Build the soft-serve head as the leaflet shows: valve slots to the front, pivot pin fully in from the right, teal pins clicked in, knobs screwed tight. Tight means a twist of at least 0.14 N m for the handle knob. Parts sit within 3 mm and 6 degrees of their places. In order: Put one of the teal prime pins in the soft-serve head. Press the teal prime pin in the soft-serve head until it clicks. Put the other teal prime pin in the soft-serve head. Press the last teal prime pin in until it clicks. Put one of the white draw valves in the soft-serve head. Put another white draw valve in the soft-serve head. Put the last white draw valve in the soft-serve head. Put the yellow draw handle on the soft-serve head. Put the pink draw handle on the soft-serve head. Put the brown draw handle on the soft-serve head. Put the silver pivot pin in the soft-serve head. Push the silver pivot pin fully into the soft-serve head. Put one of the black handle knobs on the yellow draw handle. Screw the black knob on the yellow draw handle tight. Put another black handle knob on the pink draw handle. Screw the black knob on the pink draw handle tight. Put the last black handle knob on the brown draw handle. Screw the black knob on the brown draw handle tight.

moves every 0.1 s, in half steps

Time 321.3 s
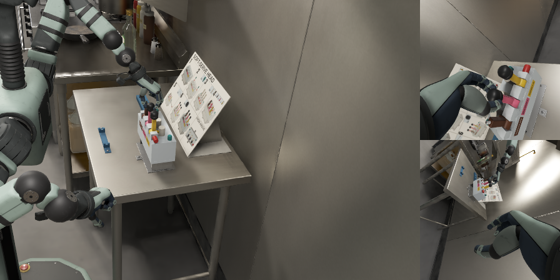C534 R452708468533592519521473594028t513511604i513567606m505537562r492534555e379696430 L465717622499600499402500518022t513478604i520443605m505443605r491464547e387627647

L498500501500610500500
L498500501500610500500t500481494i498509497
L498500501500612500500t500484495i498508497m500508497
L498500501500612500500t500486496i498507498m500507498
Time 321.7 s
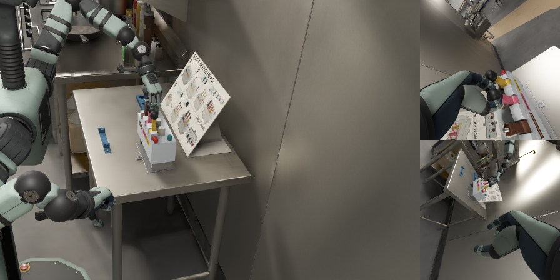C534 R452708468533592519521473594028t513511604i513567606m505537562r492534555e379696430 L465717622500600500446500584022t513478604i520443605m505443605r491464547e390636658

L498498501500610500500t500487496i499506498
L498498501500610500500t500485496i499507499
L497500499500612500500i499508498
L496500500500612500500m500508497
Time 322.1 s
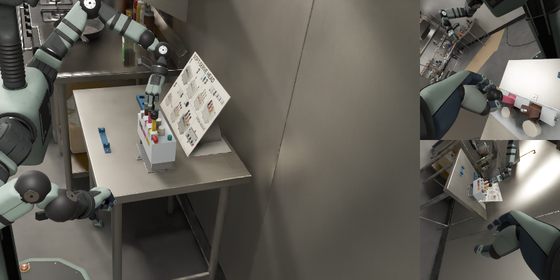C534 R452708468533592519521473594028t513511604i513567606m505537562r492534555e379696430 L465717622500600500524500597022t513478604i520443605m505442605r491464547e406639651

L496500500500610500500
L496500502500610500500t500486496i499507498m500507498
L496498502500610500500
L496500502501610502500
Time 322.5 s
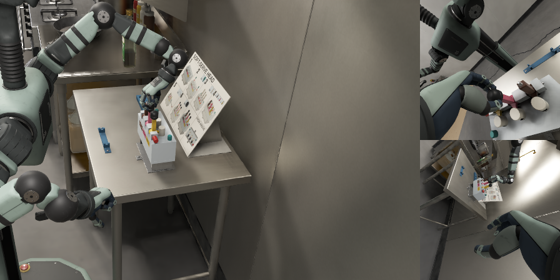C534 R452708468533592519521473594028t513511604i513567606m505537562r492534555e379696430 L465717622501600500587500549022t513478604i520443605m506443605r491464547e420641635

L497500499501610502500
L497500499500608500500
L496500502500604500500
L496498502500574500500
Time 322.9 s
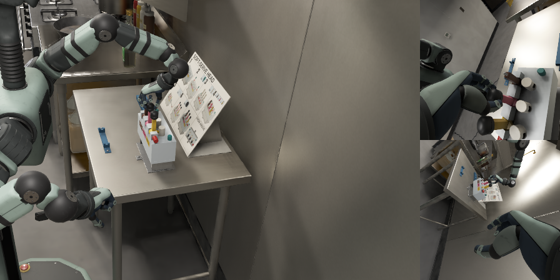C534 R452708468533592519521473594028t513511604i513567606m505537562r492534555e379696430 L465717622500600500597500474022t513478604i520443605m506443605r491464547e426641609

L496498502500532500500
Lt500487497i499506499
hold
hold
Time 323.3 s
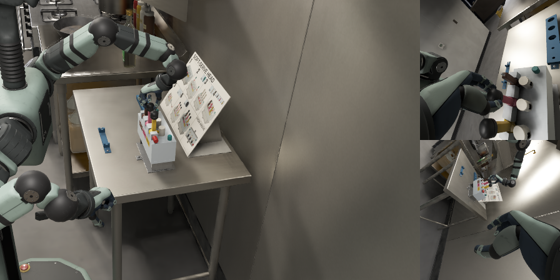C534 R452708468533592519521473594028t513511604i513567606m505537562r492534555e379696430 L465717623500600500595500468022t513478604i520443605m506443605r491464547e427642603

Lt500488497m500506498
L496500497t500490497i499505498m500505498
L496498497t500491498i499504499
L496498500t500492498m500504499
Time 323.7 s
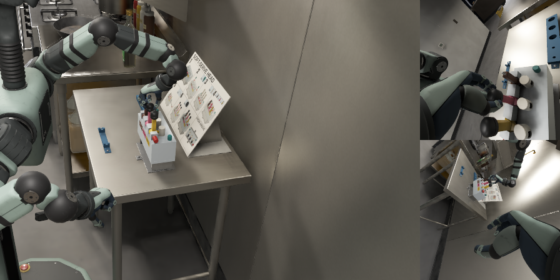C534 R452708468533592519521473594028t513511604i513567606m505537562r492534555e379696430 L465717622500600500595500468023t513478604i520443605m506443605r491464547e427641603

Lt500489497i499505499m500505498
Lt500486496i499507498m499507498
hold
Lt500490498i499505499m500505499
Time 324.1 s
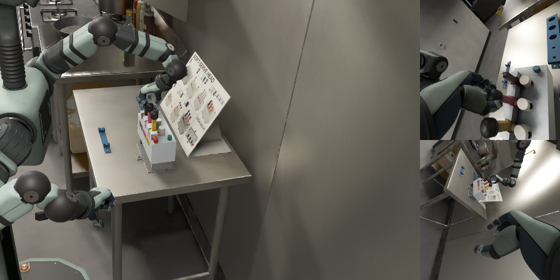C534 R452708468533592519521473594028t513511604i513567606m505537562r492534555e379696430 L465717622500600500595500468022t513478604i520443605m505443605r491464547e426641603

L496496502t500497500i500501500m501501500
L496494502t500501500i500499500m501499500
Li500499500
Lt500501500i500499500m500499500
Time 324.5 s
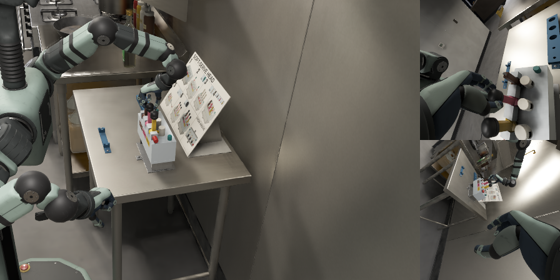C534 R452708468533592519521473594028t513511604i513567606m505537562r492534555e379696430 L465716622500600500595500468026t513480605i520442605m506441606r491464547e426641603

L496498502500496500500t500501500i500499500m500499500
L498500501500486500500t500503500i500496500m500496500
L498500501500448500500t500503500
L497500504499410498500m500498500r500500501
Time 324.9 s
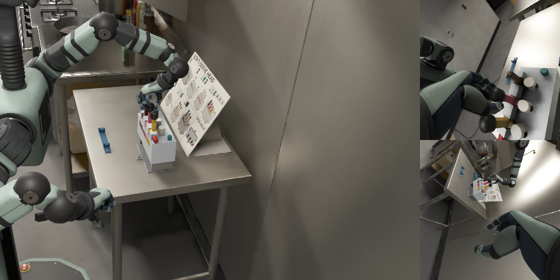C534 R452708468533592519521473594028t513511604i513567606m505537562r492534555e379696430 L465716621500600500599500484031t513482605i520439605m506438606r491464547e426641611

L497500506499394498500t500502500r500501504
L496500505500392500500r500502505
L496498500500392500500r500502506
L496496497500392500500
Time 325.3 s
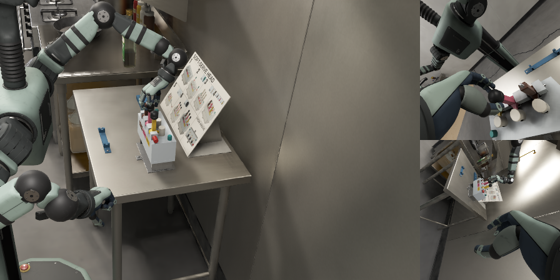C534 R452708468533592519521473594028t513511604i513567606m505537562r492534555e379696430 L465716622500600500574500567033t513484605i520438605m506438606r491466553e420640635

L497498499499392498500r500500503
L496500502499390498500
L496500505500390500500
L497498504500392500500
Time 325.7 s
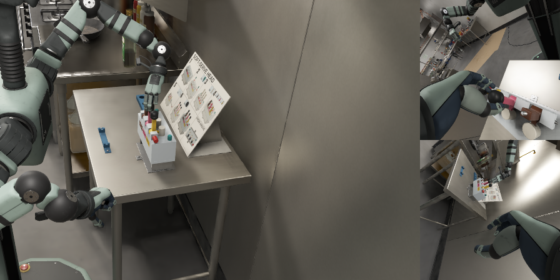C534 R452708468533592519521473594028t513511604i513567606m505537562r492534555e379696430 L465716622499600500502500600033t513484605i520438605m506438606r491466555e405638650

L498498501499392498500
L498498501499392498500e425486530
L498500501500392500500
L498500501502390499500
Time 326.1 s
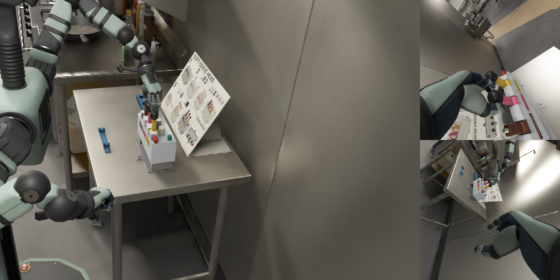C534 R452708468533592519521473594028t513511604i513567606m505537562r492534555e379696430 L464716622499600499429500571033t513484605i520438605m506438606r491466555e390634656

L499498503502390499500
L498498501502392499500
L500498500502392499500
L500498500501390497500
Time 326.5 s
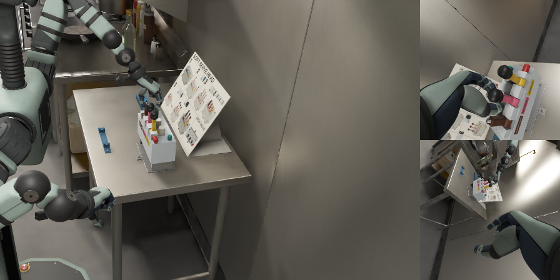C534 R452708468533592519521473594028t513511604i513567606m505537562r492534555e379696430 L464716622499600500400499499033t513484605i520438605m506438606r491466555e387625643

L500498500499390498500
L498500501499390498500
L498500501499390498500e553498377
L499500503499390498500
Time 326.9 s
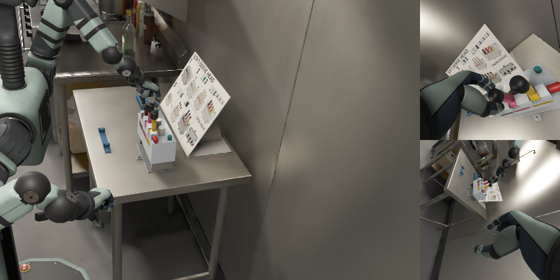C534 R452708468533592519521473594028t513511604i513567606m505537562r492534555e379696430 L465716622499600500425499434033t513484605i520438605m506438606r491466555e396620616

L499498503499390498500
L498500501500390500500
L498500501500390500500
L498500501502400499500
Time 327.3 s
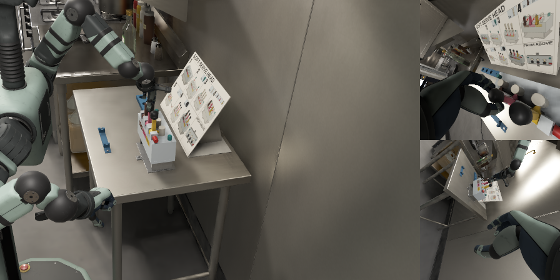C534 R452708468533592519521473594028t513511604i513567606m505537562r492534555e379696430 L465716622500600500505500400033t513484605i520438605m506438606r491466555e409626601

L496500502500440500500
L496500500500480500500
hold
L495498503
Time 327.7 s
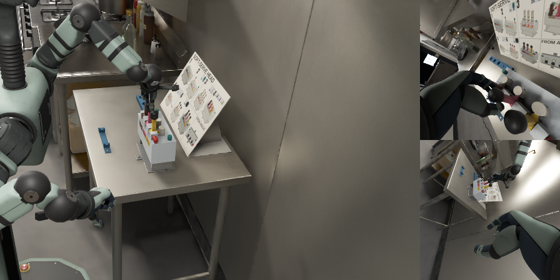C534 R452708468533592519521473594028t513511604i513567606m505537562r492534555e378696430 L465716622500600500523500403033t513484605i520438605m506438606r491466555e414630599

hold
hold
L500500504
L501500506
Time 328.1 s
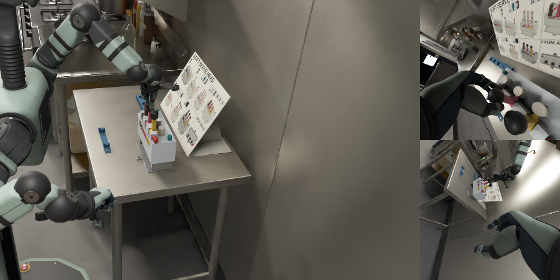C534 R452708468533592519521473594028t513511604i513567606m505537562r492534555e379696430 L465716622500600500523500403033t513484605i520438605m506438606r491466555e414630599

L498500505
hold
hold
hold
L498504501t500496500i500504500m500504500
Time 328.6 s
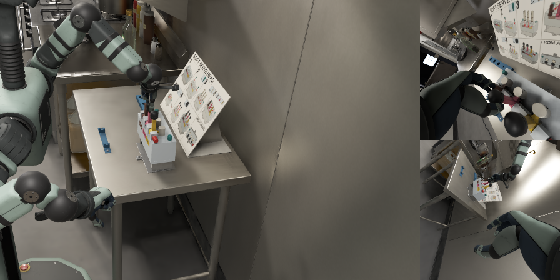C534 R452708468533592519521473594028t513511604i513567606m505537562r492534555e379696430 L465716622500600500522500403033t513484605i520438605m506438606r491466555e414630599

L498510501t500494500i500505500m500506500
Li500505500
Lt500495500i500505500m500506500
Lt500500499i500505500m500501500
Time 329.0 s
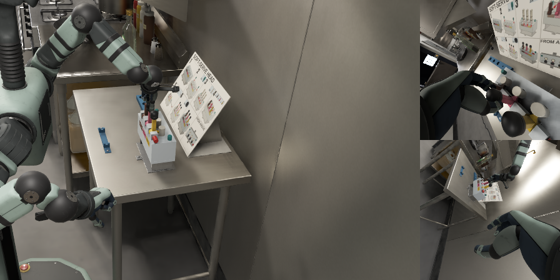C534 R452708468533592519521473594028t513511604i513567606m505537562r492534555e379696430 L465718622500600500522500403025t513480605i520442605m506442606r491466555e415631599

L497500504500502500500t501483495i499507498m499509496r500500499
L497500504500504500500t504467486i498514495m499516492r500500498
L496500502500512500500t506457477i497520492m499521489
L496498502500548500500i497520492r500500498
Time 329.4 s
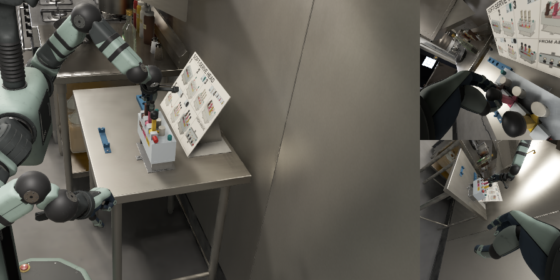C534 R452708468533592519521473594028t513511604i513567606m505537562r492534555e379696430 L465718622500600500518500402019t513477604i520444605m505445605r491466553e414630599

L497498504500586500500i497522491m499521489r500500498
L495498503498604501500t505461479m499521490r500500498
L495498503498608501500t504464481i497520492m499519491r500500498
L497498504499608498500t504468485i495516494m497517492r500500498
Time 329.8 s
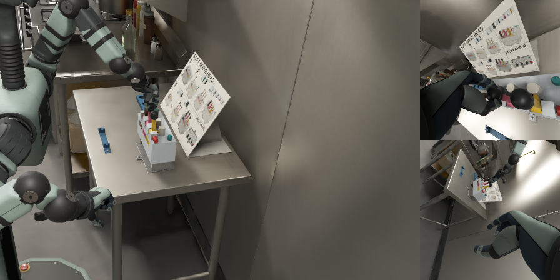C534 R452708468533592519521473594028t513511604i513567606m505537562r492534555e378696430 L465718622499600500451499413019t512476604i524445605m509444605r491466551e403622607

L501498502499608498500t504473489i494513496m496515494r500499498e449484603
L498498501500608500500t504478492i496511497m498512495r500499498
L498498501500608500500t503480494i497510497m498511496r500499498
L497498504500608500500t502482494m499510496r500499498
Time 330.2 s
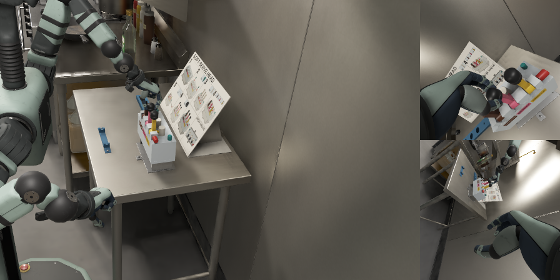C534 R452708468533592519521473594028t513511604i513567606m505537562r492534555e379696430 L465718622500600500403500474020t514477604i520444605m505445605r491465549e392621632

L497500504500608500500m500509496r500499498
L498500501500610500500t500480493
L498498501500610500500t500474490i499514495m500512495
L498498501500610500500t501469487i498517494m500514494
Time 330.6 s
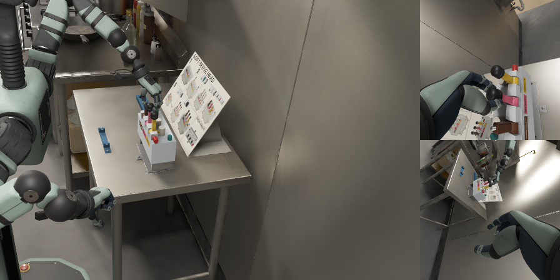C534 R452708468533592519521473594028t513511604i513567606m505537562r492534555e379696430 L465718622500600500414500551020t515477604i519444605m505445605r491464547e387631653

L498498501500610500500t501468486m500515493
L498498501500608500500t501467485i498517494
L498498501500608500500t501468486
L496498500500608500500
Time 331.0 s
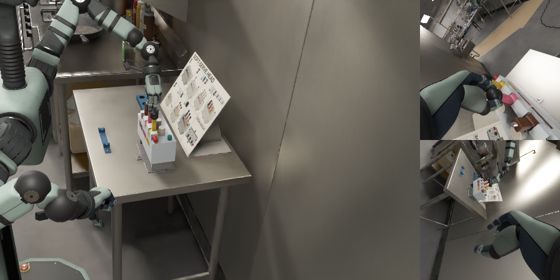C534 R452708468533592519521473594028t513511604i513567606m505537562r492534555e379696430 L465718622500600500477500597019t514477604i520444605m506445605r491464547e398637654

L496498500500608500500t501471488i497515495m499514494
L496498500501608502500t501473489i497514495m499513494
L497498499501608502500t501475490i498513496m499512495
L497498499500608500500t501476491i499512496m499511495
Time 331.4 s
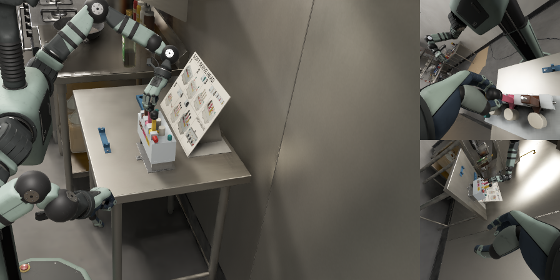C534 R452708468533592519521473594028t513511604i513567606m505537562r492534555e378696430 L465718622500600500553500584020t513477604i520444605m505445605r491464547e415640643

L496498502500604500500t500477491
L495498503501580502500m500510496
L495498503501556502500t496475491i498514496m501510496
L496498505500542500500t495472488i498517495m501512495
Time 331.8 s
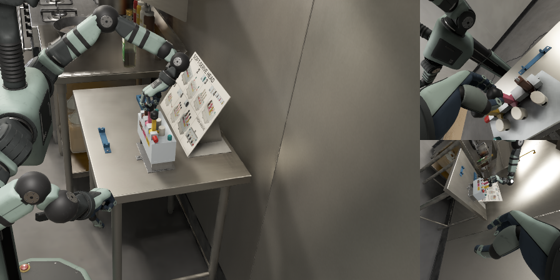C534 R452708468533592519521473594028t513511604i513567606m505537562r492534555e378696430 L465718622500600500592500539019t518477604i520443605m504447605r491464547e424642630

L495498507500540500500t495470487i498517494
L495498507500540500500t493472488
L497498506500540500500t491473488m500510495
L498498508502542499500t489474489
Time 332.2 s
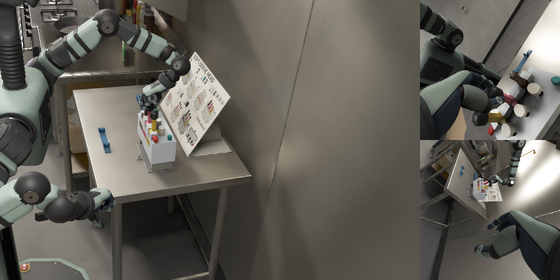C534 R452708468533592519521473594028t513511604i513567606m505537562r492534555e378696430 L465718622499600499599501511018t521476604i520442605m504448605r491464547e426642622

L499496510502540499500t487475489i498517494m501508496e505498447
L498496508502524499500t486476490
Lt484477490
hold
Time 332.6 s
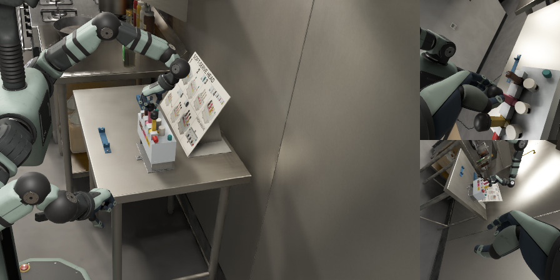C534 R452708468533592519521473594028t513511604i513567606m505537562r492534555e379696430 L465718622499600500600501494016t522475604i520442605m504449605r491464547e427642615

hold
L498496508501498497500t492488496i499509498m501504498
L498496508502494499500t500499500i500500501m500499500
L498494508500490500500t500501500i500499500
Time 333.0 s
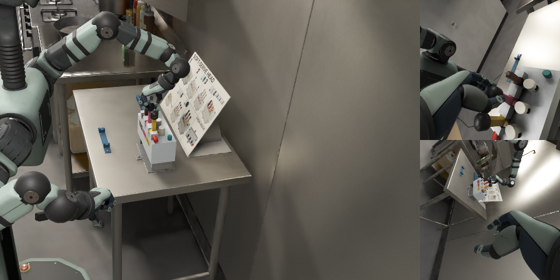C534 R452708468533592519521473594028t513511604i513567606m505537562r492534555e379696430 L465718622500600500600500496018t523475604i519441606m503449605r491464547e427642616

L497496506500488500500
L496496505502488499500t499500500i500500499m500498500
L496496505502486499500t499500500i500499500
L496496505502486499500t498504500i500496500m500493500
